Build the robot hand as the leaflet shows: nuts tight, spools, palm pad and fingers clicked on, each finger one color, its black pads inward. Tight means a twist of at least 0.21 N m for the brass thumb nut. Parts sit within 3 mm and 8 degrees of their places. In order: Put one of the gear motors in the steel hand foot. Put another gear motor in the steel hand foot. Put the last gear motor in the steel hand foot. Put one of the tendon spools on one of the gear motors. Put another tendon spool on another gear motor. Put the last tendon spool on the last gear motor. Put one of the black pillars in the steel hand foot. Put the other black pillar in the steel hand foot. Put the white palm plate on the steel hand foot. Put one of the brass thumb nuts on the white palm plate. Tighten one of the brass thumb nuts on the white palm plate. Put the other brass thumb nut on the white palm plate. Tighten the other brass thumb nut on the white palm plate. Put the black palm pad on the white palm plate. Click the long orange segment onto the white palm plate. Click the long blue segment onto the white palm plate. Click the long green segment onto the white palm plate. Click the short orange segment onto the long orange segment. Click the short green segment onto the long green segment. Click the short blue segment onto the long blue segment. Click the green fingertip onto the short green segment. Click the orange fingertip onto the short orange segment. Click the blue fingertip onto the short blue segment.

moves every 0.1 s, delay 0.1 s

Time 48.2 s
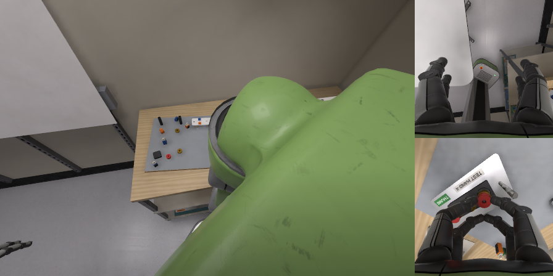C555 R548674375500600500431500572020t519483647i518519647m482507643r482493643e525632305 L353643232500600500504500600126t518574647i518426647m482426647r482574647e422608210 E444555

Rt500507498i500489497
Rt500502499i500496499
Rt500499500i500501500m500500499r500499500
Ri500501500m500501499
Rt500499500i500502500m500502500r500498500
Rt500498500i500502500m500503500r500497500
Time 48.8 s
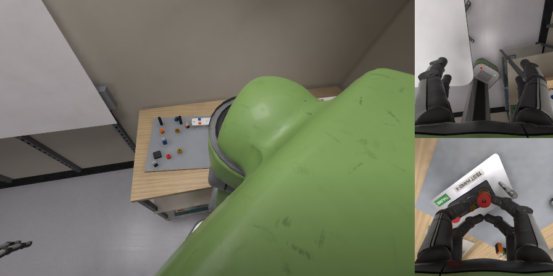C555 R548674375500600500431500572024t519481647i518521647m482508643r482492643e525632305 L353643232500600500504500600126t518574647i518426647m482426647r482574647e422608210 E444555

Rt500494499i500505499m500509501r500491501
Rt500490500i500510500m500516503r500484503
Rt500487500i500513500m500521503r500480503
Rt500491500i500508500m500517502r500484502
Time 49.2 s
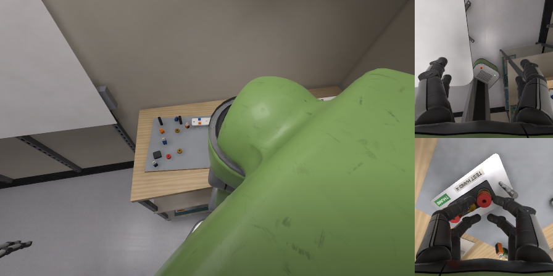C555 R548674375500600500431500572039t519473647i518528647m482520645r482480645e525632305 L353643232500600500504500600126t518574647i518426647m482426647r482574647e422608210 E444555

Rm500510501r500490501
Rm500505501r500495501
hold
R500498499r500498500
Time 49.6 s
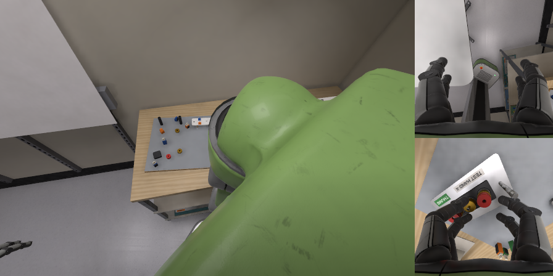C555 R548674375500600500431500572052t519466647i518534647m482533647r482467646e525632305 L353643232500600500504500600126t518574647i518426647m482426647r482574647e422608210 E444555

R500496499r500499500
R500492499
R500486499
R493475502501500499500
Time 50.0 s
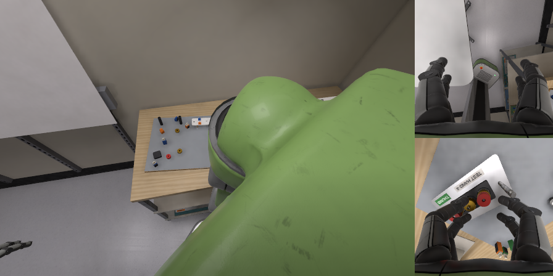C555 R548671375500600500431500572052t519466647i518534647m482534647r482466647e525631305 L353643232500600500504500600126t518574647i518426647m482426647r482574647e422608210 E444555

R483468505502500498500
R466475504503500497500
R450487501504500495500
R439496498505499494500
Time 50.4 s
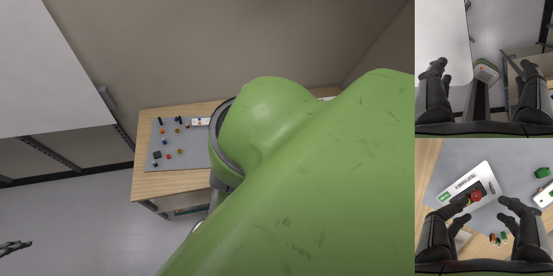C555 R537661377504600504431500572052t519466647i518534647m482534647r482466647e520629304 L353643232500600500504500600126t518574647i518426647m482426647r482574647e422608210 E444555

R434501495506499494500
R433508491506500495500
R433512489506500495500
R432513487506500495500
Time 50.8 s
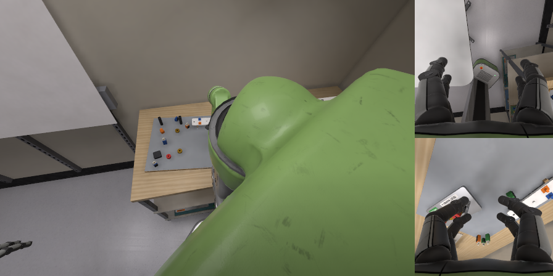C555 R510662374514598512430501572052t519466647i518534647m482534647r482466647e512634297 L354643232500600500504500600126t518574647i518426647m482426647r482574647e423608210 E444555

R432512485506499495500
R432512483506499495500
R433512481506500495500
R435512480506500495500
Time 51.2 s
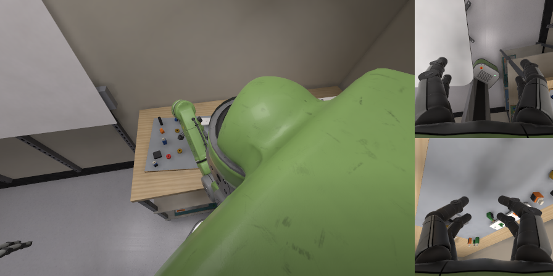C555 R481668368523595521430501571052t519466647i518534647m482534647r482466647e505637295 L354643232500600500504500600126t518574647i518426647m482426647r482574647e422608210 E444555

R437512478506499495500
R442512476506499495500
R449511476505499496500
R465511480504499497500
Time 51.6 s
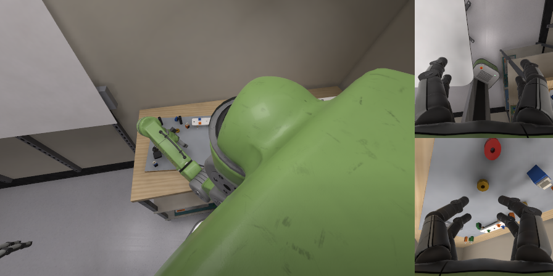C555 R455673359531590530430501571052t519466647i518534647m482534647r482466647e494637295 L354643232500600500504500600126t518574647i518426647m482426647r482574647e423608210 E444555

R481511485
R493507491501500500500
hold
hold
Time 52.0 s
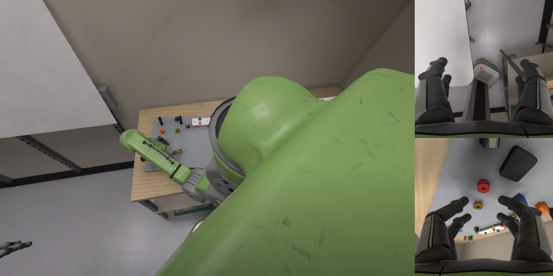C555 R447676354534588534430500571052t519466647i518534647m482534647r482466647e492637294 L354643232500600500504500600126t518574647i518426647m482426647r482574647e423608210 E444555

hold
R501510500t500503500i500497500m500497500r500503500
R500519499499500500500t500508500i500491500m500491500r500508500
R500519499t500512500i500488500m500488500r500512500
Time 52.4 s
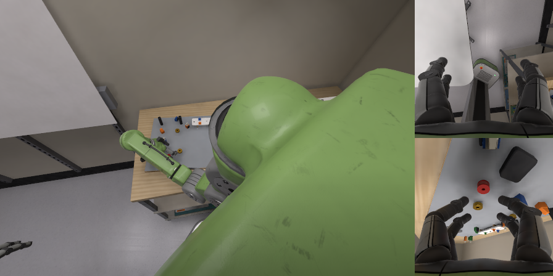C555 R447678354533588533429500571051t519466647i518533647m482533647r482467647e492637294 L354643232500600500504500600126t518574647i518426647m482426647r482574647e423608210 E444555

R501513500500500501500t500512500i500487500m500488500r500512500
R501507500t500512500i500487500m500487500r500512500
R501503499t500502499i500496499m500496499r500503499
Rt500507497i500489496m500489496r500510496
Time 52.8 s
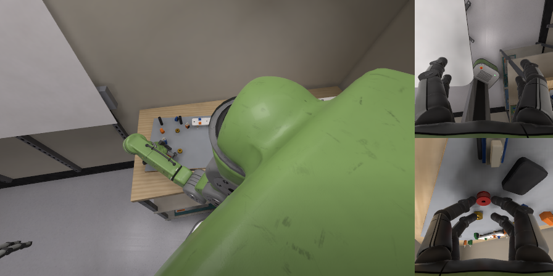C555 R447684354533588533430500571022t519481647i518519647m482517647r482482647e492639294 L354643232500600500504500600126t518574647i518426647m482426647r482574647e423608210 E444555

Rt500514494i500480491m500483492r500517492
Rt500518493i500476489m500479490r500521491
Rm500486493r500514494
R501498500t500518493i500476490m500489495r500511496
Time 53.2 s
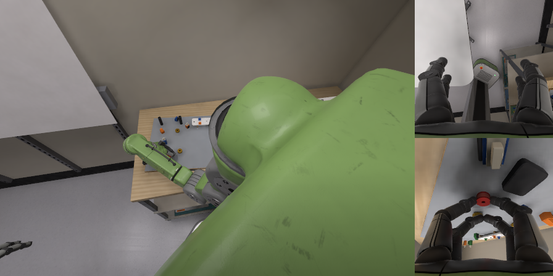C555 R447685354533588533430500571019t519482646i518518646m482505641r482494641e492639294 L354643232500600500504500600126t518574647i518426647m482426647r482574647e423608210 E444555

R502492500
R503485500
R509483503500502500500
R519483508500505500500
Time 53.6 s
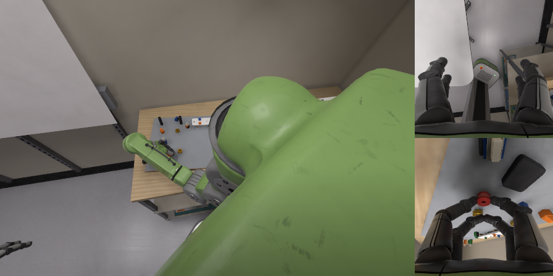C555 R447682354533589533429500571019t519483646i518518646m482505642r482494642e493638294 L354643232500600500504500600126t518574647i518426647m482426647r482574647e423608210 E444555

R537484513500510500500
R552483517500513499500
R563484518500515499500
R568484517500516499500
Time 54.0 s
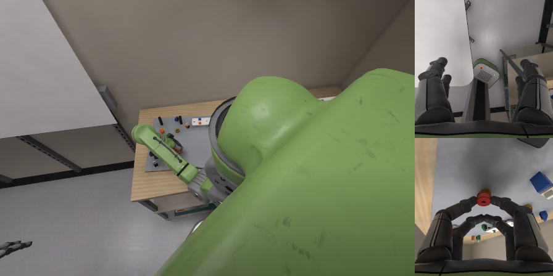C555 R465674360537589527441500581019t519483646i518518646m482505642r482494642e500638294 L354643232500600500504500600126t518574647i518426647m482426647r482574647e423608210 E444555

R570484515500516499500
R571484514500516499500
R572484513500516499500
R572483511500516499500
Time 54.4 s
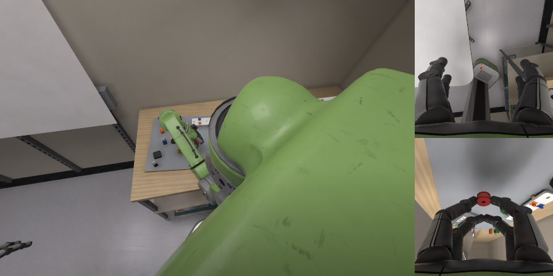C555 R494667366542589518461500592019t519483646i518518646m482505642r482494642e508637294 L354643232500600500504500600126t518574647i518426647m482426647r482574647e422608210 E444555

R572483509500516499500
R572483507500517499500
R572484505500517498500
R572488503500516498500
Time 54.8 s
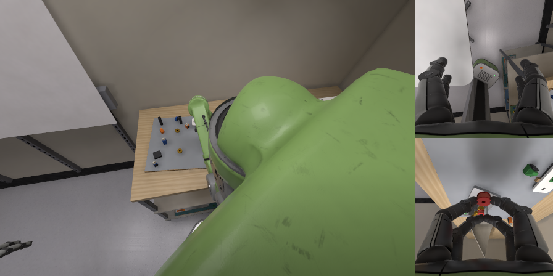C555 R521661369544589508481500598019t519483646i518518646m482505642r482494642e512635296 L354643232500600500504500600126t518574647i518426647m482426647r482574647e422608210 E444555

R569500501500515499500
R563512499500514499500
R547518498501511498500
R529518497501507498500
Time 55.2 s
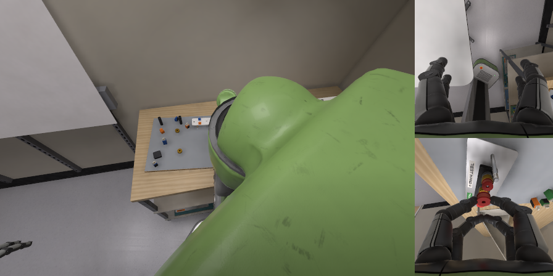C555 R552662370546589496506501600019t519483646i518518646m482505642r482494642e518637301 L353643232500600500504500600126t518574647i518426647m482426647r482574647e422608210 E444555

R514511498
hold
hold
hold
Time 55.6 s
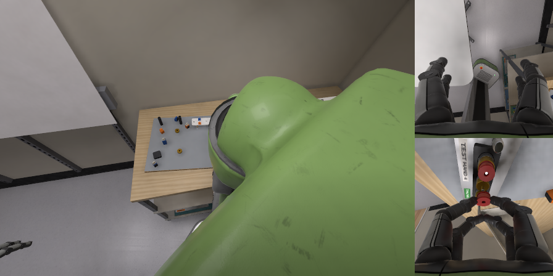C555 R557666369547588495510500599019t519483646i518518646m482505642r482494642e519638301 L353643232500600500504500600126t518574647i518426647m482426647r482574647e422608210 E444555

hold
hold
R500505499
R499510498
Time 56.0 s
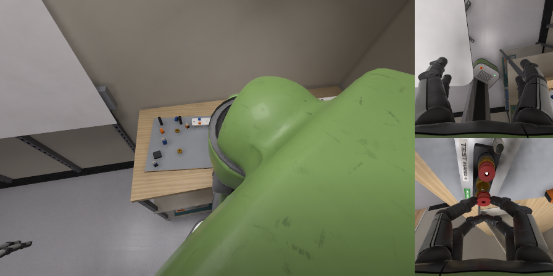C555 R557667369547588495510500600019t519483646i518518646m482505642r482494642e519638301 L353643232500600500504500600126t518574647i518426647m482426647r482574647e422608210 E444555

R499511498
R500509499
R500508499
R501507499
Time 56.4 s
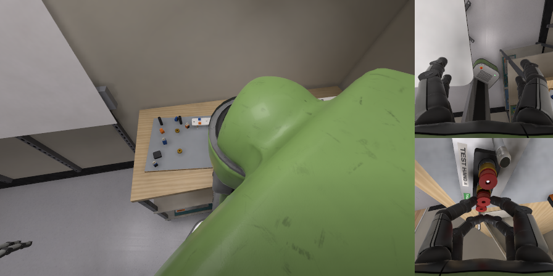C555 R557671369547588495510500599019t519483646i518518646m482505642r482494642e519639300 L353643232500600500504500600126t518574647i518426647m482426647r482574647e422608210 E444555

R501506499
R500505499
R500504499500500501500
hold
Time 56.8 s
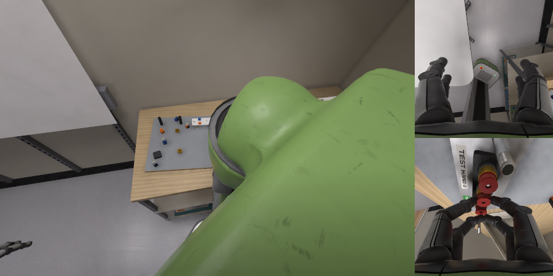C555 R557672369547588496510500600019t518483646i518518646m482505642r482494642e519640300 L354643232500600500504500600126t518574647i518426647m482426647r482574647e422608210 E444555

R501501499
R500498499
hold
hold
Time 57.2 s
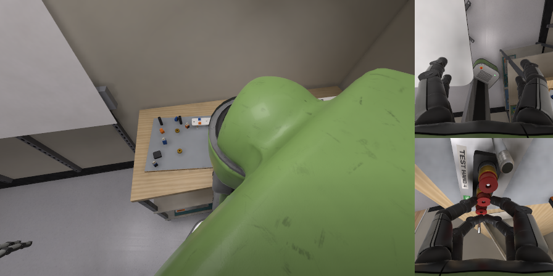C555 R557672369546589495510500599019t519483646i518518646m482505642r482494642e519640299 L353643232500600500504500600126t518574647i518426647m482426647r482574647e422608210 E444555

R501499499
hold
hold
hold
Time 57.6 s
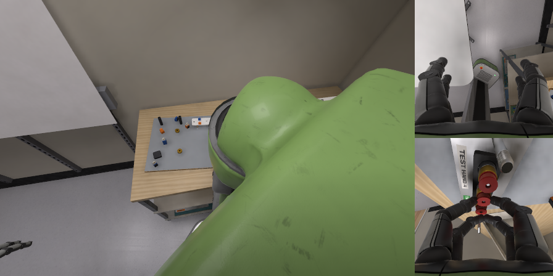C555 R557672369546589495510500599019t519483646i518518646m482505642r482494642e519640299 L353643232500600500504500600126t518574647i518426647m482426647r482574647e422608210 E444555

Rt500509497i500487496m500494498r500505498
Rt499500500i500499500m500499500r500501500
Rt500499500i500501500m500501500r500499500
R500500499t500499500i500501500m500501500r500499500
Rt500498499i500502499m500502499r500498499
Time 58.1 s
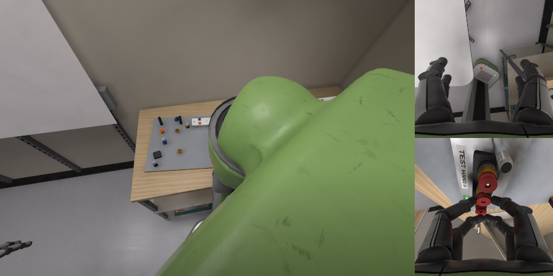C555 R557672369546589495510500599024t518480647i518520647m482507643r482492643e519640299 L353643232500600500504500600126t518574647i518426647m482426647r482574647e422608210 E444555

Rt500498500i500502500m500502500r500497500
Rt500492500i500509500m500514502r500486502
Rt500492500m500518503r500483503
Rt500494500i500506500m500516503r500485503
Rm500510502r500491502
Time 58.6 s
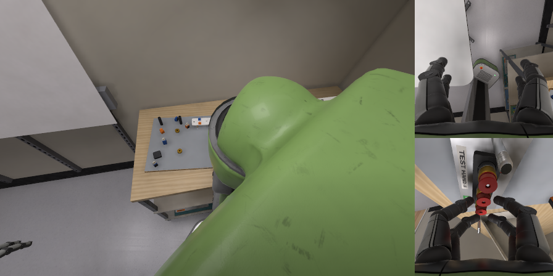C555 R557672369546589495510500599039t518472646i518528647m482521645r482479645e519640299 L353643232500600500504500600126t518574647i518426647m482426647r482574647e422608210 E444555

Rr500495501
Rm500503501r500497501
R501499499
R501497499
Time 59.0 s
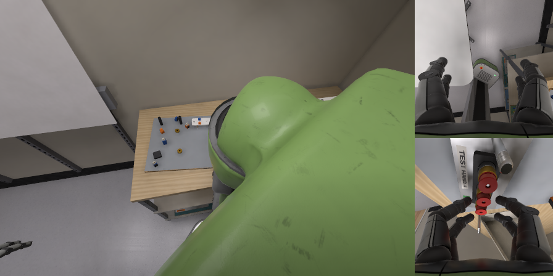C555 R557672369546589495510500600042t518471646i518529647m482528647r482472646e519640299 L353643232500600500504500600126t518574647i518426647m482426647r482574647e422608210 E444555

R501493499
R500489499
R496487501500499500500
R488488505500497501500
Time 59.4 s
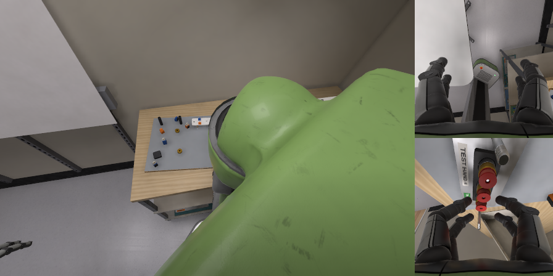C555 R556668369546589496509500600042t518471646i518529647m482529647r482471647e519639300 L353643232500600500504500600126t518574647i518426647m482426647r482574647e422608210 E444555

R475489511500493502500
R459489519500489503500
R447489524500486503500
R442490527500485504500
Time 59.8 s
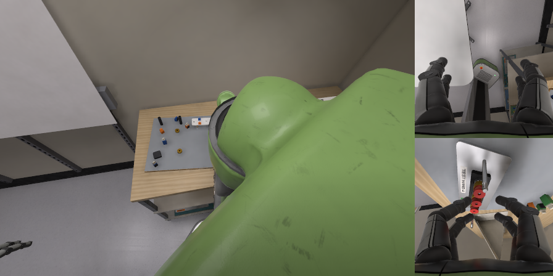C555 R543664376544590501497500600042t518471646i518529647m482529647r482471647e516637303 L353643232500600500504500600126t518574647i518426647m482426647r482574647e422608210 E444555

R441493528500485505500
R440499528499484505500
R440503527499484505500
R440504528499484505500
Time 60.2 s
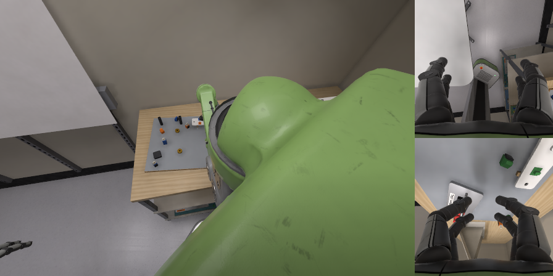C555 R514663389537592510472501596042t518471646i518529647m482529647r482471647e508633313 L354643232500600500504500600126t518574647i518426647m482426647r482574647e422608210 E444555

R440504528499484505500
R440503528499484505500
R439503528499484505500
R439503528499484505500
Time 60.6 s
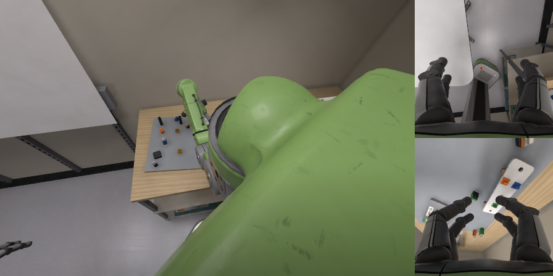C555 R488665402529595514451502587042t518471646i518529647m482529647r482471647e498628324 L354643232500600500504500600126t518574647i518426647m482426647r482574647e423608209 E444555

R441504527499484505500
R443503527499484505500
R451503522500487504500
R466503515500491503500
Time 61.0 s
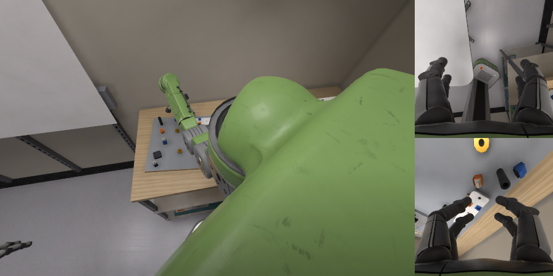C555 R464667413521596517433502575042t518471646i518529647m482529647r482471647e487617335 L354643232500600500504500600126t518574647i518426647m482426647r482574647e423608209 E444555

R481502508500494503500
hold
hold
hold
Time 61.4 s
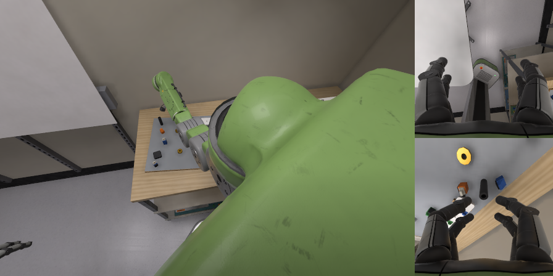C555 R459668415519597517430501571042t518471646i518529647m482529647r482471647e485613337 L354643231500600500504500600126t518574647i518426647m482426647r482574647e423608209 E444555

hold
R500507500501500500500t500502500i500497500m500497500r500503500
R500513500t500508500i500492500m500492500r500508500
R500512499t500511500i500488500m500488500r500512500
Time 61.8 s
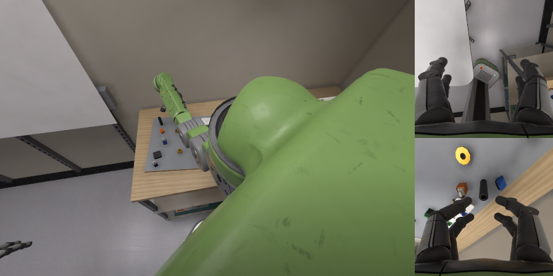C555 R458671415518597518430500571036t518474646i518526647m482526647r482474647e485614337 L354643232500600500504500600126t518574647i518426647m482426647r482574647e423608209 E444555

R501508498t500512500i500488500m500488500r500512500
R501504498t500511500i500488500m500489500r500511500
R501501499t500503499i500494498m500494498r500506498
Rt500507497i500489495m500489495r500510495
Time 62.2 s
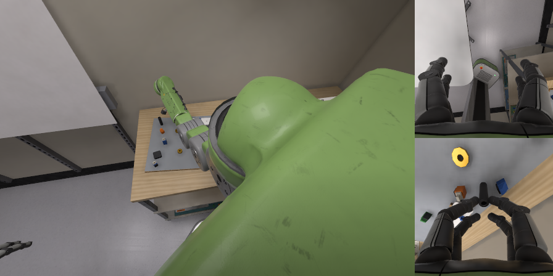C555 R458673415518597518430500571015t518485647i518516647m482513646r482487646e485614336 L354643232500600500504500600126t518574647i518426647m482426647r482574647e423608209 E444555

Rt500511495i500483492m500485493r500514493
Rt500512495
Rt500513494i500483493m500491496r500510496
Rt500513495
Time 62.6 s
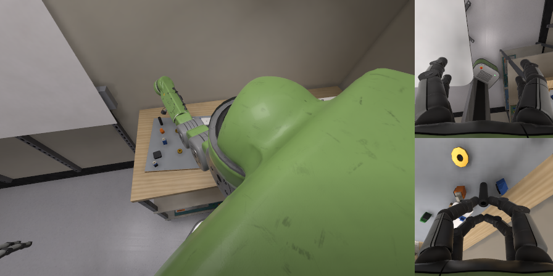C555 R458674415518597518430500571012t518486646i518514646m482506643r482494643e485614336 L354643232500600500504500600126t518574647i518426647m482426647r482574647e423608209 E444555

hold
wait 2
R501498498
R501498497
hold
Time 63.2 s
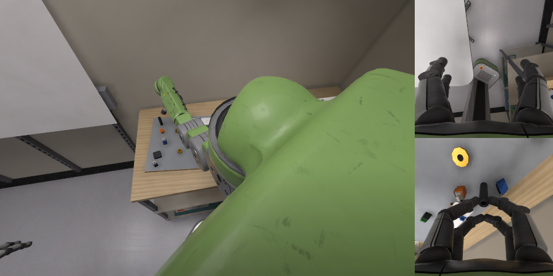C555 R459673415518597518430500571012t518486646i518514646m482506643r482494643e485615336 L354643232500600500504500600126t518574647i518426647m482426647r482574647e423608209 E444555

hold
hold
R501479499
R502462498
R508466495
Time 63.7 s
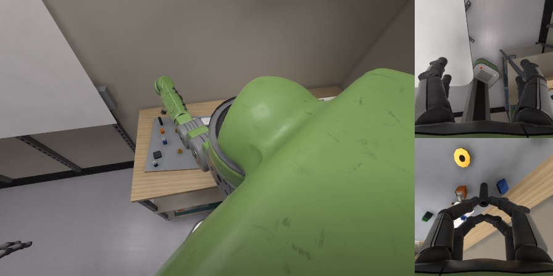C555 R459668415518597519429500571012t518486646i518514646m482506643r482494643e485614336 L354643231500600500504500600126t518574647i518426647m482426647r482574647e423608209 E444555

R518481490
R533487484
R547488477500501500500
R555488473
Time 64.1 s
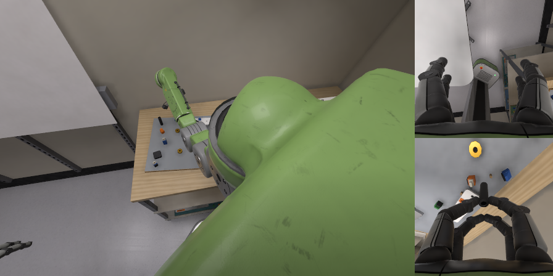C555 R469659410518597519429499571012t518486646i518514646m482506643r482494643e493621330 L354643232500600500504500600126t518574647i518426647m482426647r482574647e423608209 E444555

R558488472
R558489472
R558489471
R558489472
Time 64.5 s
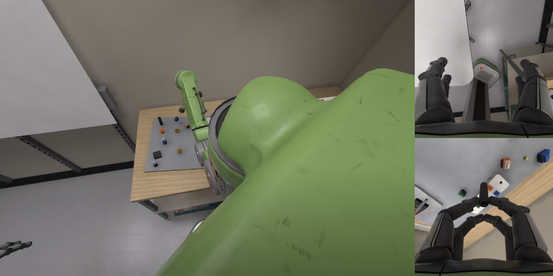C555 R492655399517597520430498571012t518486646i518514646m482506643r482494643e504629319 L354643232500600500504500600126t518574647i518426647m482426647r482574647e422608209 E444555

R558489472
R558489472499501499500
R558488471
R557488472499501499500
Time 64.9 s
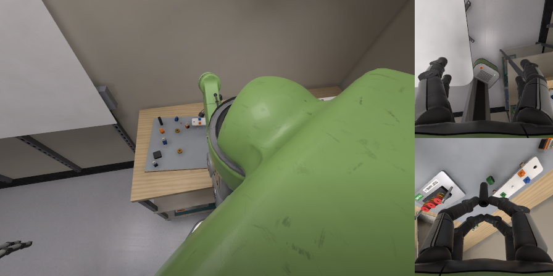C555 R516650388517597519430498571012t518486646i518514646m482506643r482494643e514629309 L354643232500600500504500600126t518574647i518426647m482426647r482574647e422608210 E444555

R553489474
R539491481
R525492487
R513496493499501499500
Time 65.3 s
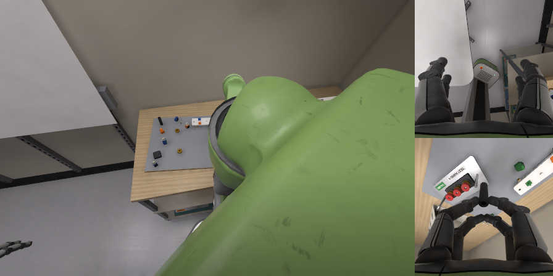C555 R535645379517597519430498572012t518486646i518514646m482506643r482494643e518627303 L353643232500600500504500600126t518574647i518426647m482426647r482574647e422608210 E444555

R505499497
hold
hold
hold
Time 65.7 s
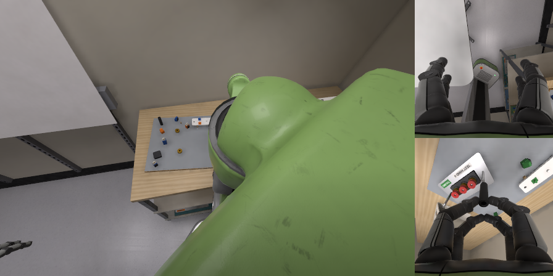C555 R537645378518597518431500572012t518486646i518514646m482506643r482494643e519627302 L354643232500600500504500600126t518574647i518426647m482426647r482574647e422608210 E444555

hold
R501504498500500499500
R501508498
R501508499e499504497
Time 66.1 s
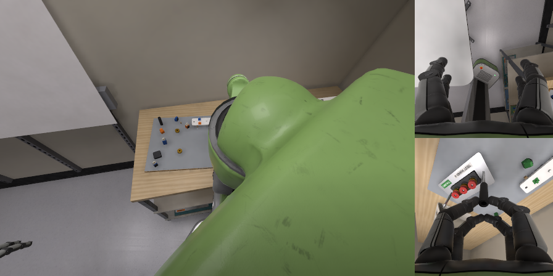C555 R538647377519596518431500572012t518486646i518514646m482506643r482494643e519628302 L353643232500600500504500600126t518574647i518426647m482426647r482574647e422608210 E444555

R501507499e500502497
R501506499e500501497
R501504499e500501498
Re500500499
